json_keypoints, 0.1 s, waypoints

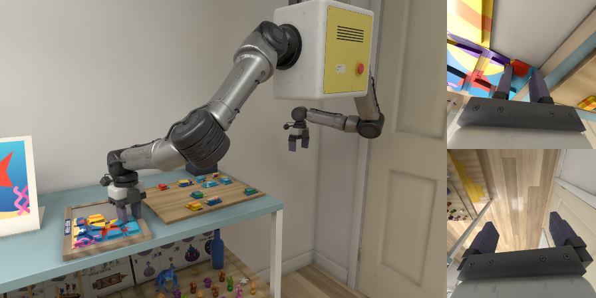R 338 -356 940, 0 0 -100, 0 -100 0, 94. L 259 588 891, 0 0 -100, 12 -99 0, 33. Base. Camera -565 893 1287, 75 -62 -23, -64 -77 -2
{"right": {"points": [338.4, -355.6, 1060.0, 338.4, -298.6, 940.0, 338.4, -412.6, 940.0]}, "left": {"points": [259.3, 588.1, 1011.0, 262.6, 561.8, 891.0, 256.3, 614.4, 891.0]}, "base": [0.0, 0.0, 0.000]}

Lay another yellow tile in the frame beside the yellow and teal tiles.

{"right": {"points": [338.3, -355.8, 1061.1, 338.2, -298.8, 941.1, 338.2, -412.8, 941.1]}, "left": {"points": [259.6, 587.8, 1031.0, 262.8, 561.9, 910.9, 256.1, 614.4, 911.1]}}
